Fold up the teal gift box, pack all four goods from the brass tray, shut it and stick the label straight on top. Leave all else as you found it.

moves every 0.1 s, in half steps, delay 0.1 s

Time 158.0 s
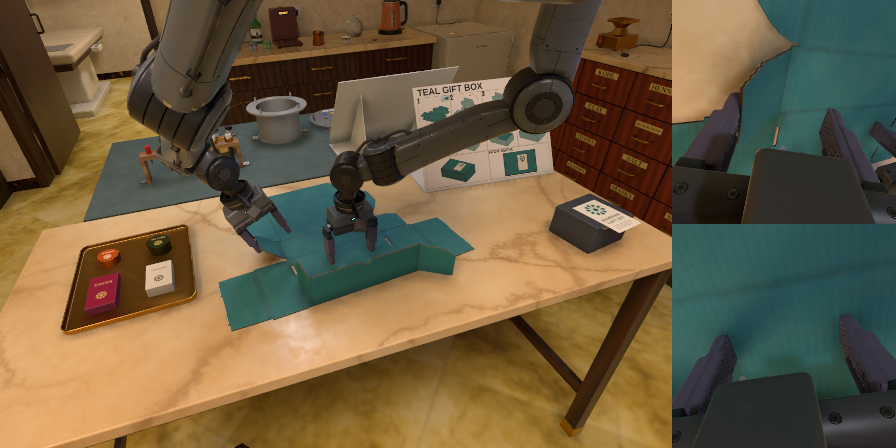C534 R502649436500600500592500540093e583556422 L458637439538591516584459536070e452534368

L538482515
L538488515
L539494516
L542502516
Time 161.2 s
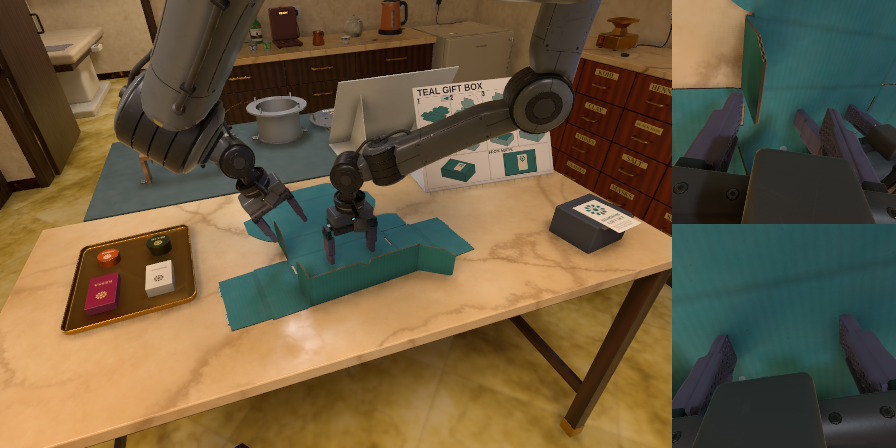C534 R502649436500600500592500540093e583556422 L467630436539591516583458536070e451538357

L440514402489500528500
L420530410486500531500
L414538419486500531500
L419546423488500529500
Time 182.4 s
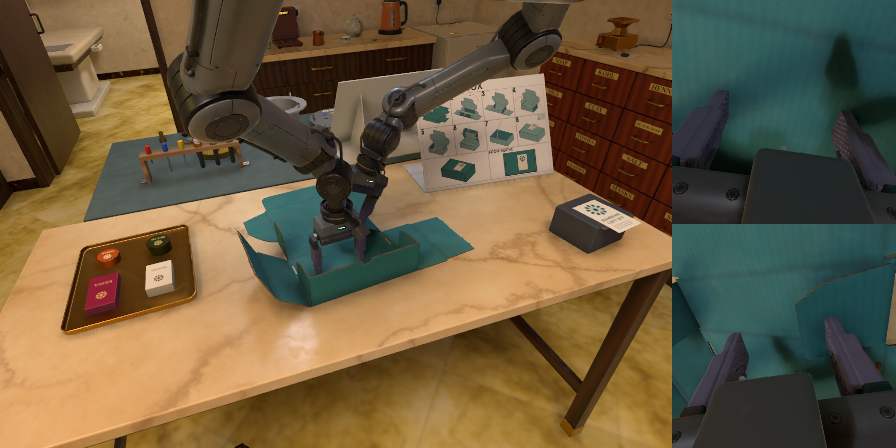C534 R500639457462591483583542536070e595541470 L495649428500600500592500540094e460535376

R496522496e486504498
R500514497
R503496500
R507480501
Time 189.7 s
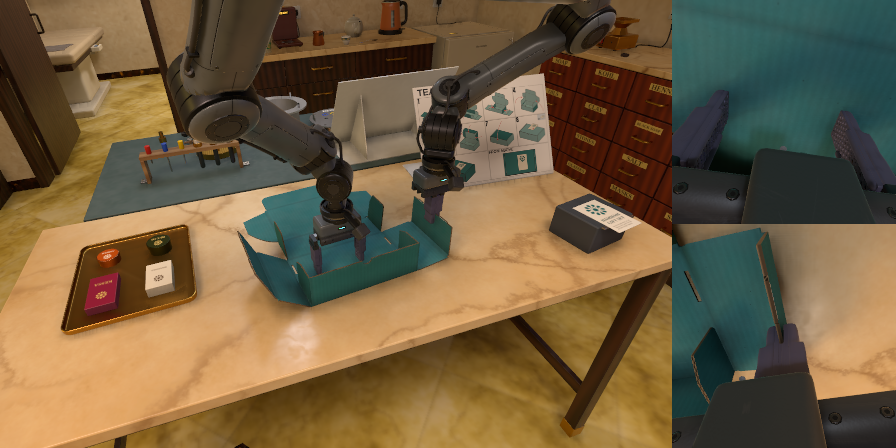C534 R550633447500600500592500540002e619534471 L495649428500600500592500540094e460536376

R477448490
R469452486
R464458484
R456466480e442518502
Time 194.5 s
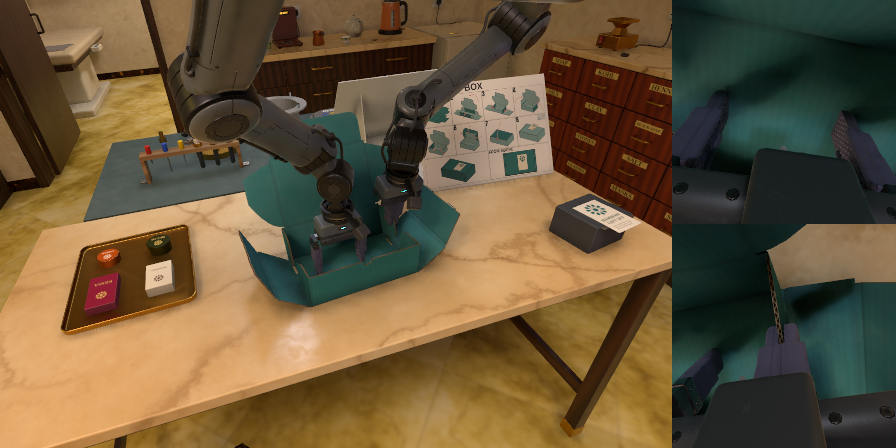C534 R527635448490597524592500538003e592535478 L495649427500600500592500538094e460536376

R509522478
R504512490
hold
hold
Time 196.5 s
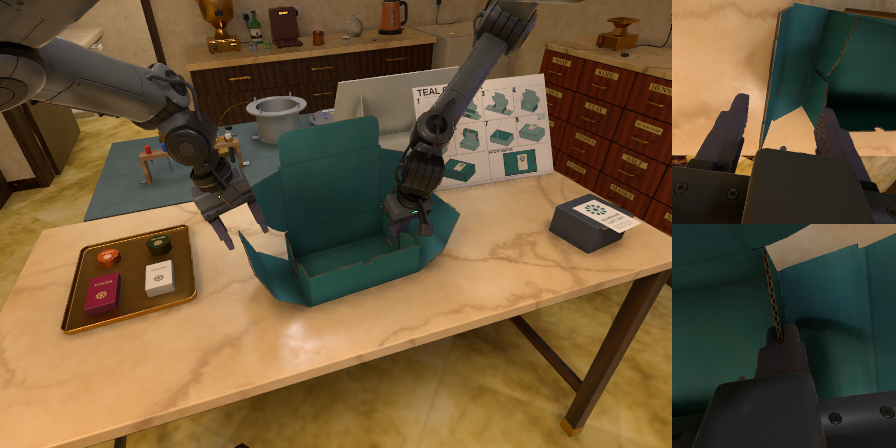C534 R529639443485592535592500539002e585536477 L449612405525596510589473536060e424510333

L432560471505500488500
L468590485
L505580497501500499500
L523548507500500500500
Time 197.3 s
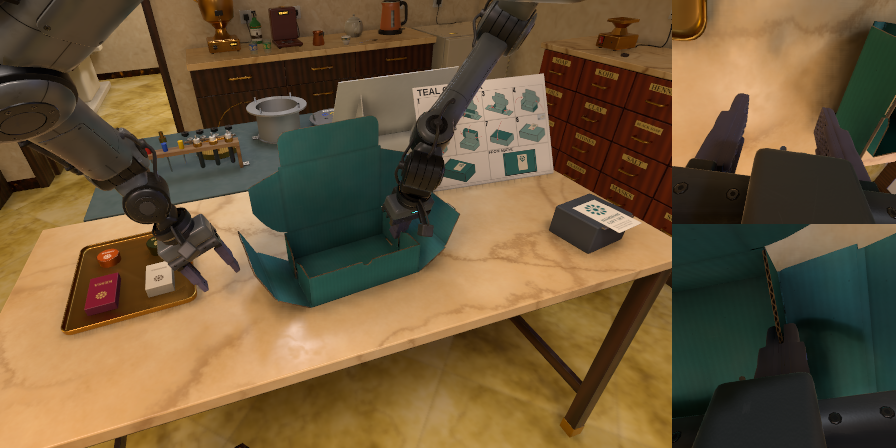C534 R529639442485592535592500540002e585536477 L437631399534593514586464535060e428517336

L522498506
L542496513e500500500
L552496517500498500500
L551492518
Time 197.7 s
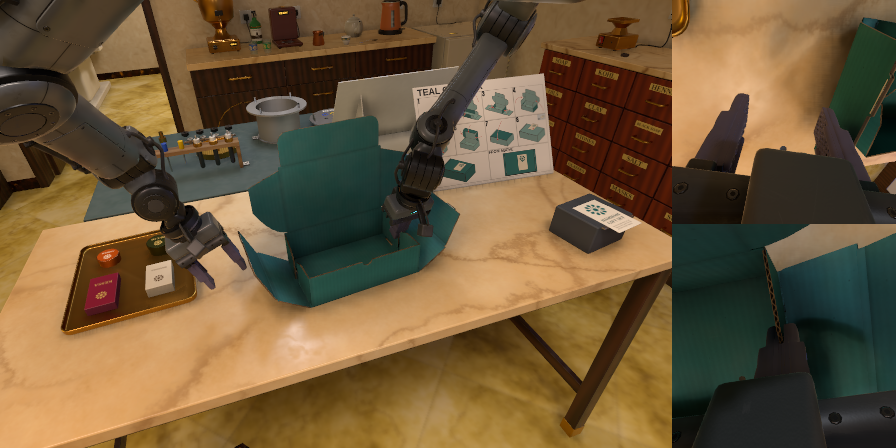C534 R529639442485592535592500539002e585536477 L442630401534593514586464535060e428517336

L552486517
L548482518
L549484517
L551486518
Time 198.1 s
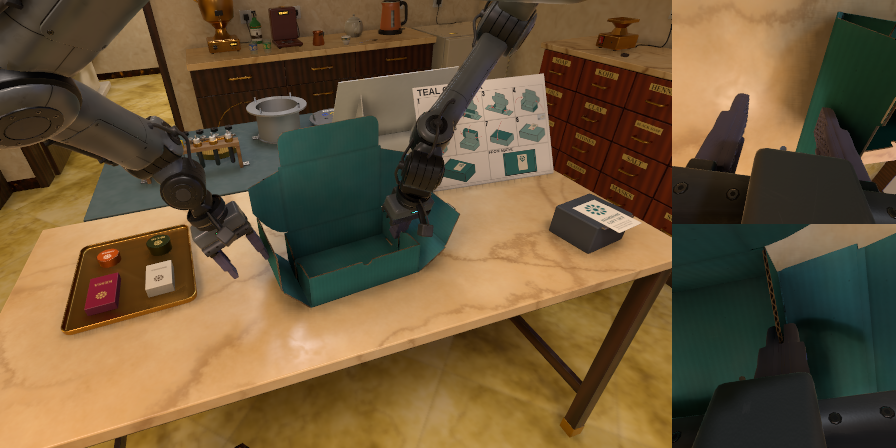C534 R529639442485592535592500539002e585536477 L452627405533593514586464536060e429518336

L551494518
L551500518
L552506520
L551512518e513514525
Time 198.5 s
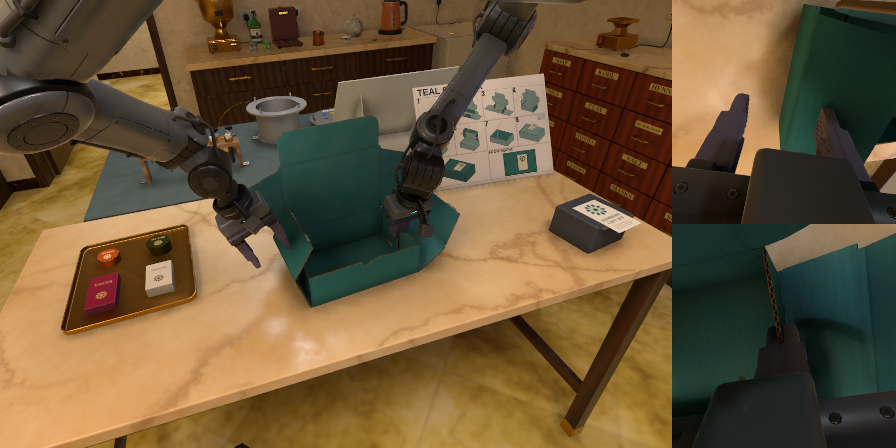C534 R529639442485592535592500539002e585536477 L463626410533593514586464536060e431521338

L546514517
L542516513
L542514513
L536512513
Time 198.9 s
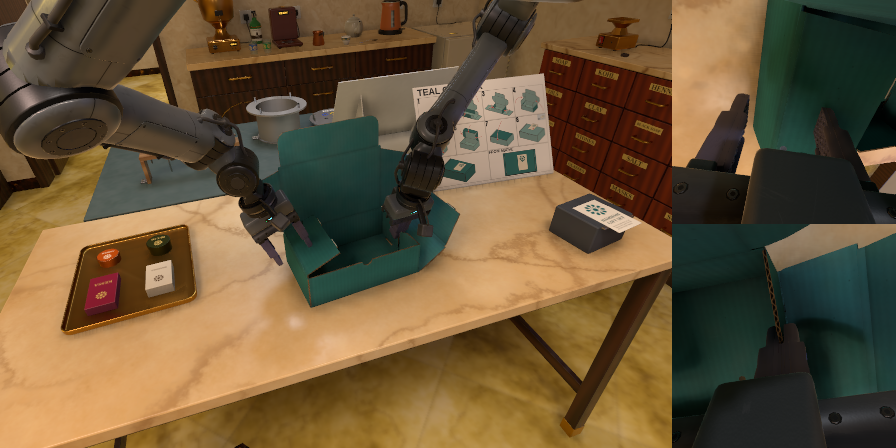C534 R529639442485592535592500539002e585535477 L473628414533593514586464536060e434524343

L522508509
hold
hold
hold
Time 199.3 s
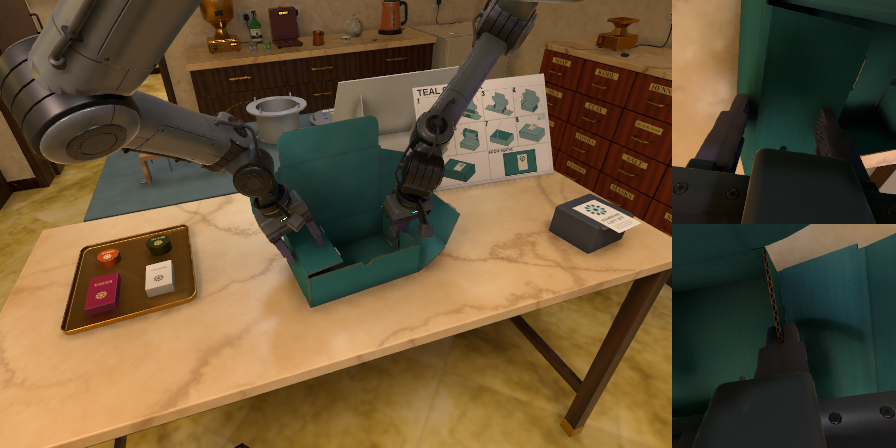C534 R529639442485592535592500539002e585535477 L478630416533593514586464536060e436526345

L499514499493500517496
L499526499489500533492
L498532506502500534500
L494534510519498530486e509512492
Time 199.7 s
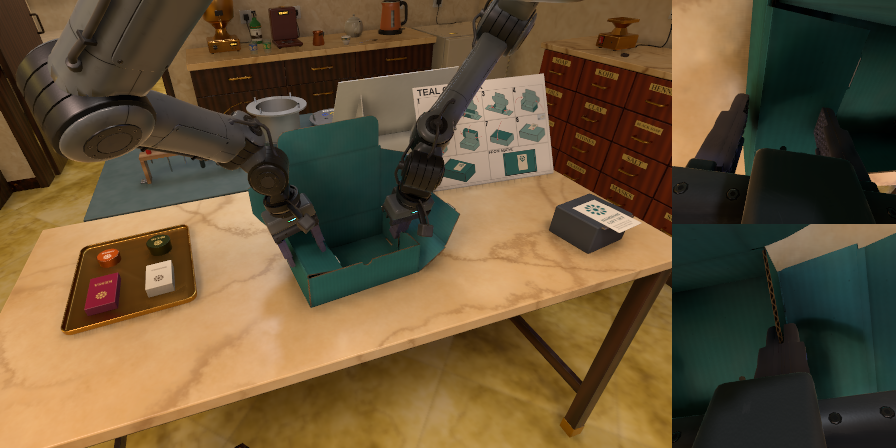C534 R529639442485592535592500540002e585535477 L478633416519598510590479537060e438528349

L491534516530496529500
L493532526538498526497
L490526526540498525500
L487522526538498523490
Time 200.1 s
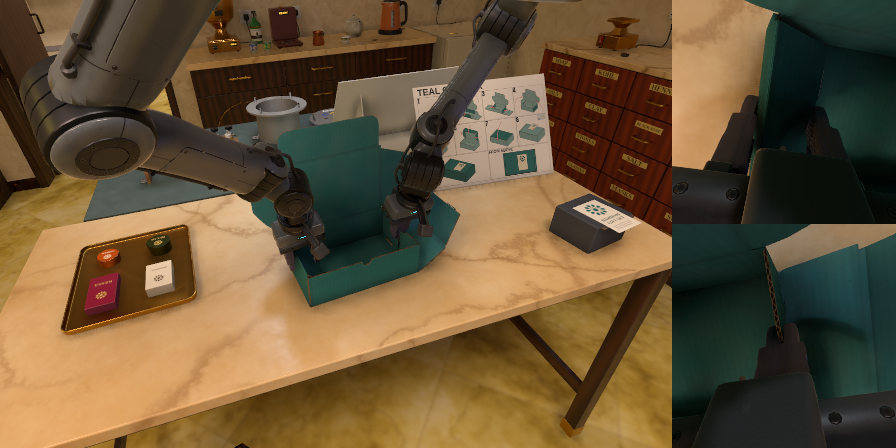C534 R529639442485592536592500539002e585535477 L475640420497595532593491536045e439530345

L484512515525496517471
L488508508512496511500
L489508506506496508500
L488508505505496507490
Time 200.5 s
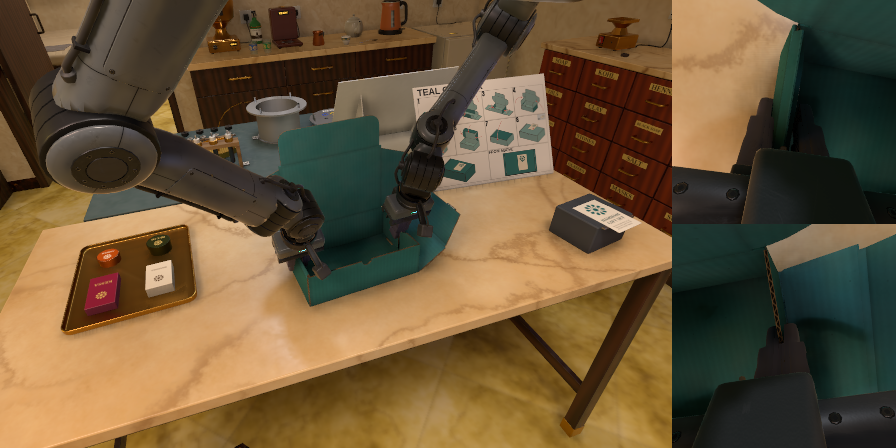C534 R529639443485592536592500539002e585535477 L471642421484588545593497537020e441533342

L490510505503498505490
L493510505502498504492e502504513
L495516506
L495520506
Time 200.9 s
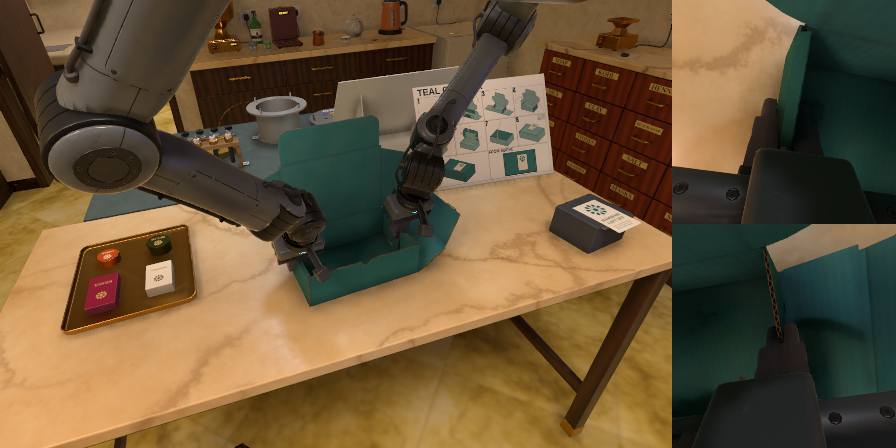C534 R529639443485592536592500539002e585536477 L470642421481587546592499539014e442533342

L496524504
L496526504
L497526503500500500500
L499526501500500500506
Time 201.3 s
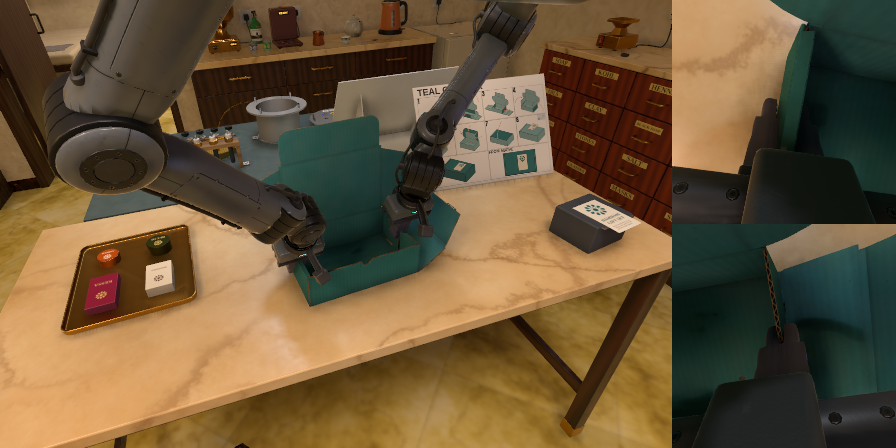C534 R529639443485592536592500539002e585536477 L470644422481587546592500538014e442534343

L499528501
L499530501
L499530501
L499530501
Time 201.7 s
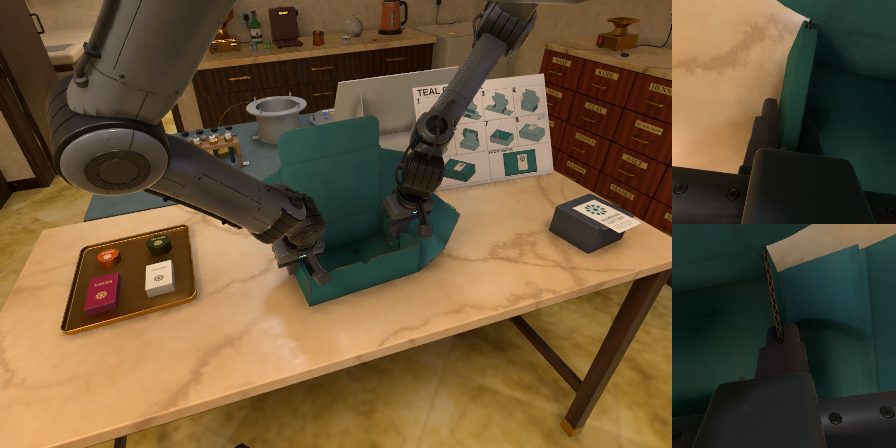C534 R529639443485592536592500539002e585536477 L470646422481588544592500539014e443534344

L499530504
hold
L497530503
hold
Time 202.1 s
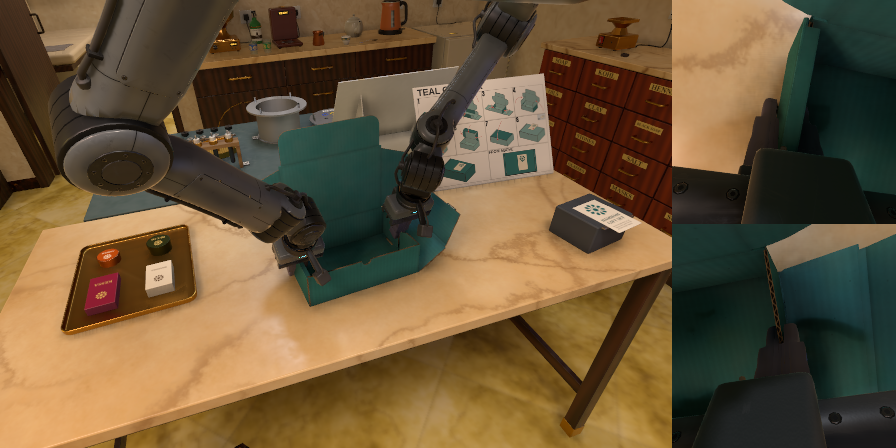C534 R529639443485592536592500539002e585536477 L470646421482588543592500539014e443535344

hold
L499516504
L499502504507500501526
L498496506
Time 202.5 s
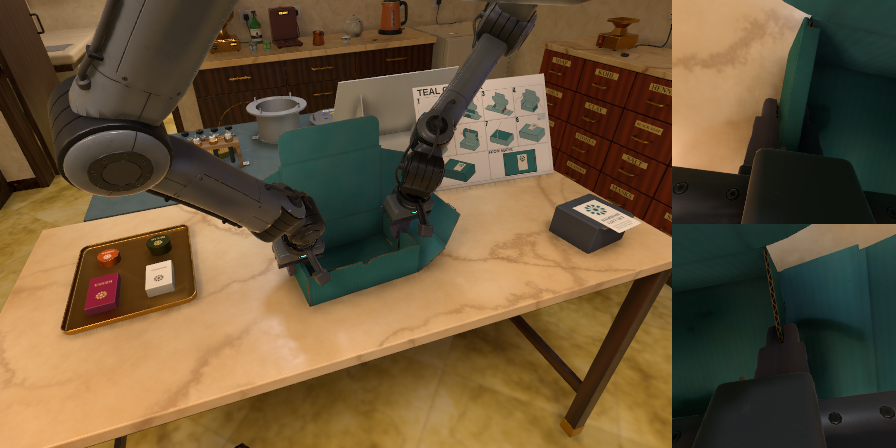C534 R529639443485592536592500539002e585536477 L470646421482588543592500539014e443535344

L498492506
L499492504
R500508497499498499540 L501494499
R500508497499500499540 L505474486e487486491
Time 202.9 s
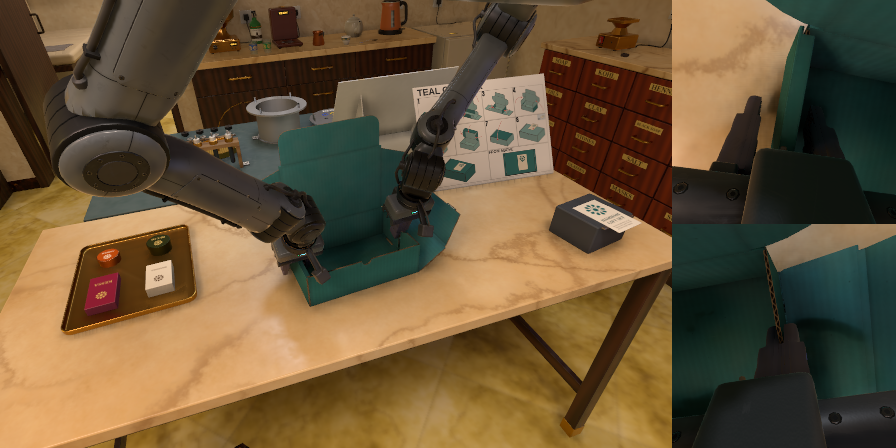C534 R529639443485592536592500539002e585536478 L470644422482587545592499539040e443534343

R500508497499500499540 L510450474500500500540e475474477
R500508497499498499540 L525430469491500498540e471472472
R500504497497498500540 L544424472484500494540
R502488494490498496540 L549444496477502490500e510512485
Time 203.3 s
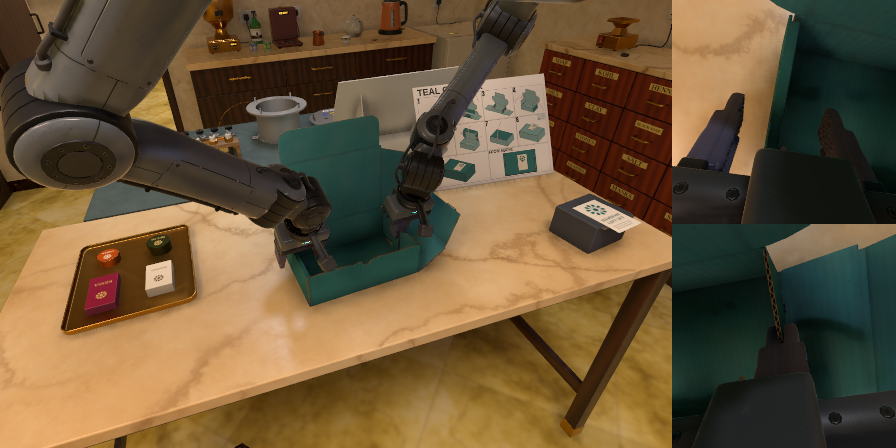C534 R529639443485592536592500539002e585536477 L475632417483589542592500539075e438530338

R505468491484500494540 L550470515470502489500e548546503
R508454499483500493540 L552480525467502486500e575566521
R508448497481500491535e557512481 L548490521468500488500e582564540
R505440494478502491500e550522464 L542502516470500489500
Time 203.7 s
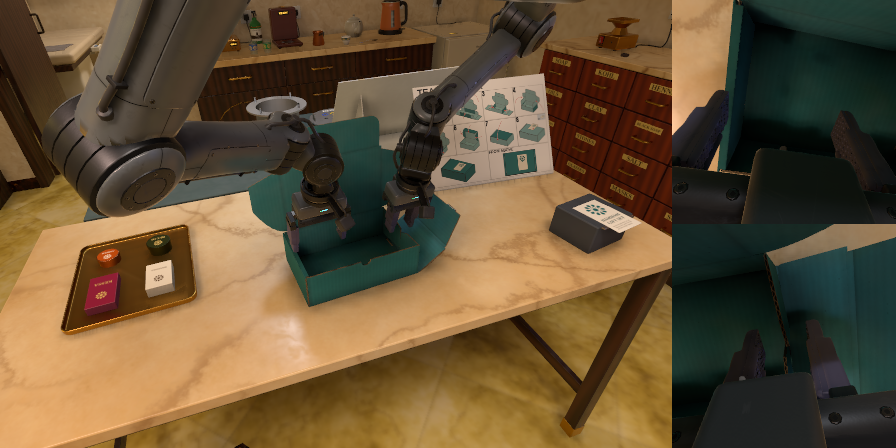C534 R530632441489596525592500539042e594536477 L486625420492597522593499537093e446537338

R507436495477502490500e534526458 L542508516470500489500
R517434499475502492500e514514475 L541516517472500489500
R547438510474502499500 L529554512483500493500
R578448521473500506500 L513592503491500498500
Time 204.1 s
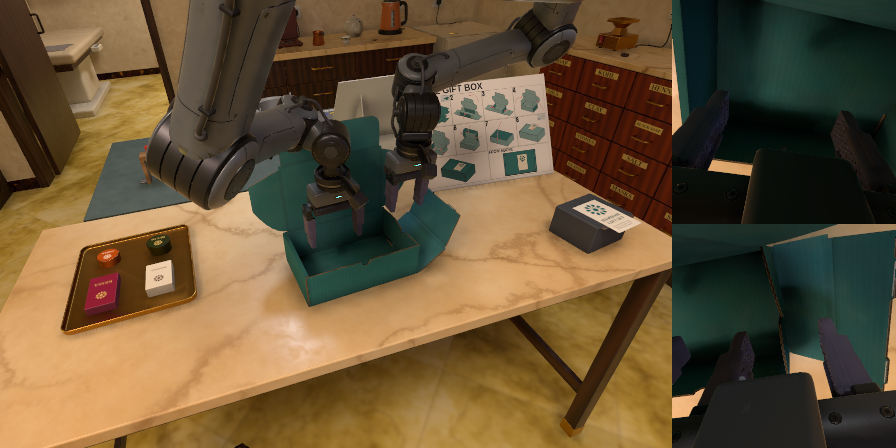C534 R533617441494600507593503538060e602540470 L494628423500600502593499537093e461545353

R596474524478500515500 L508590499
R595498528486500522500 L503568500
R598508534487500526500 L499550499
R604512539489500530500 L497534500
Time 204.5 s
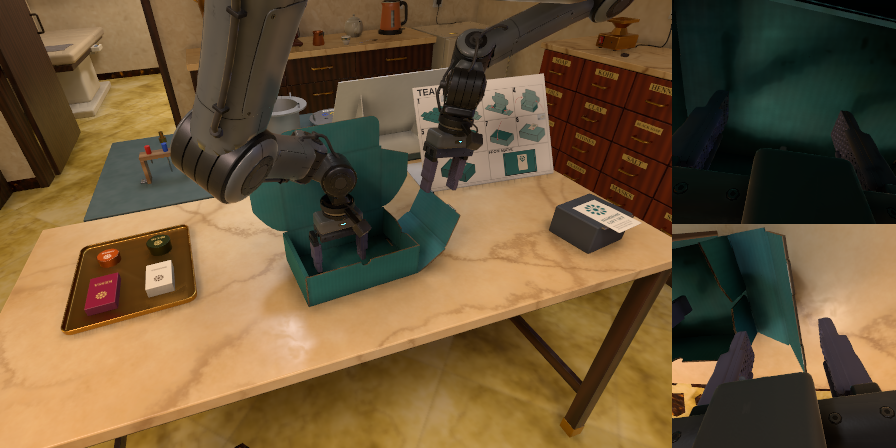C534 R554612447483598492591519536060e630521477 L495646423500600499593500537093e465546358

R590538537493500526500 L499524499
R558580528495500517500 L499520492
R517588507498500511500 L497516489
R490564491 L495518488
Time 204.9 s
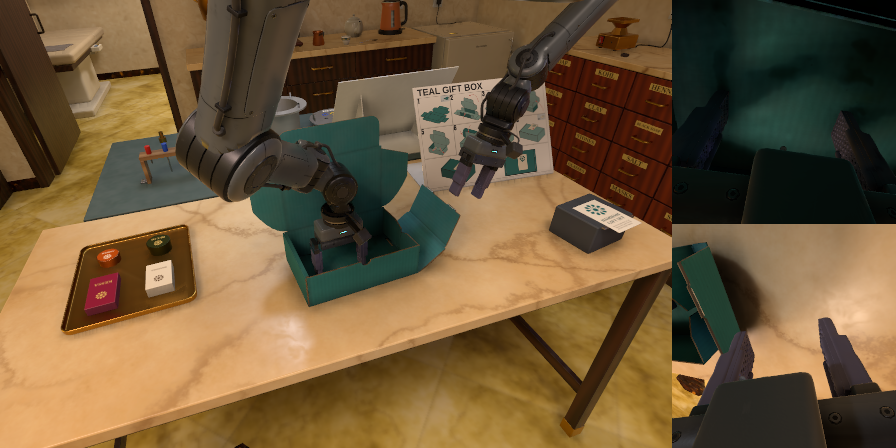C534 R570624454468594487587535535060e645503477 L495649424500600500593500537093e467546359

R482536490
R488514495
hold
hold
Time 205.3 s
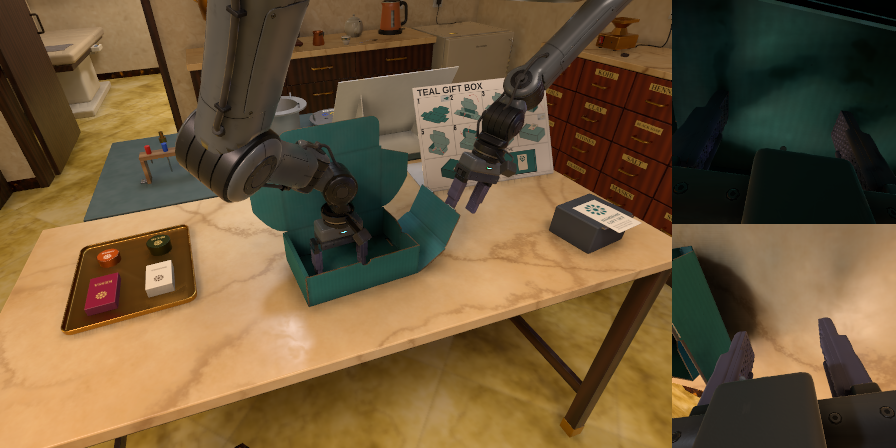C534 R567631452466593487587536535060e643511474 L495649424500600500593500537093e467546359

R481496488
R460494478
R449494473500502500500
R449492476
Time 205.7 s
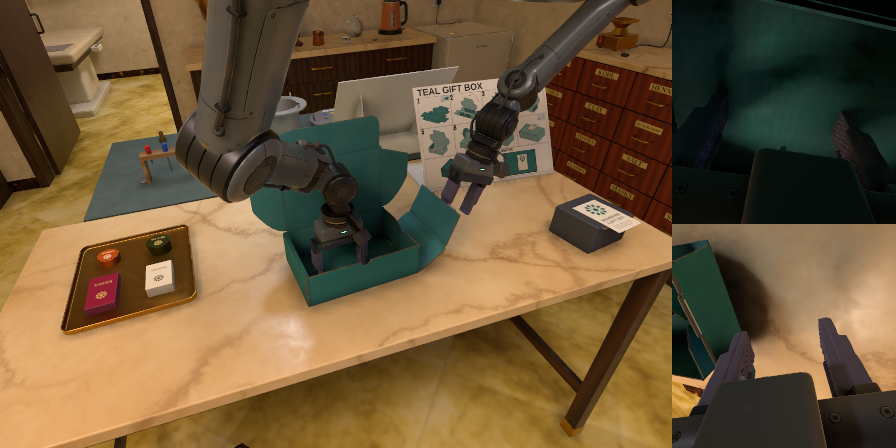C534 R562630449466593487587536535060e642514473 L495649424500600500593500537093e467546359

R450488477
R446484476e475526502
R449484479
R451486480
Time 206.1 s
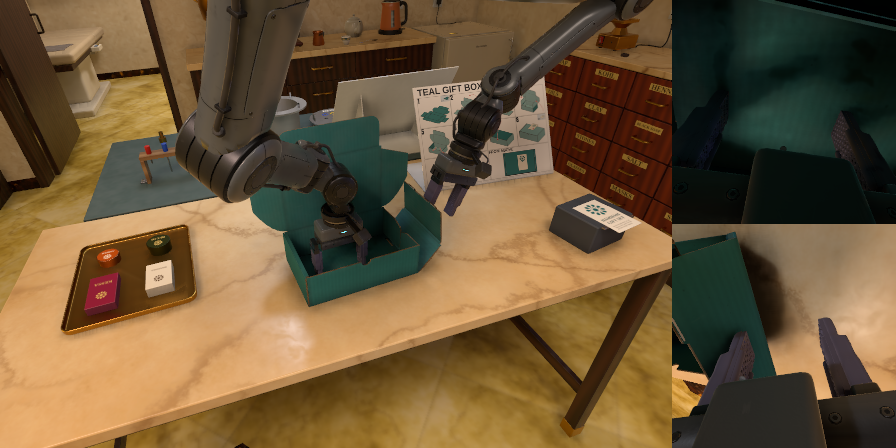C534 R551627445466593487587536534059e637520472 L495649424500600500593500537093e467547359

R448492478
R448498478
R449506479
R451512480
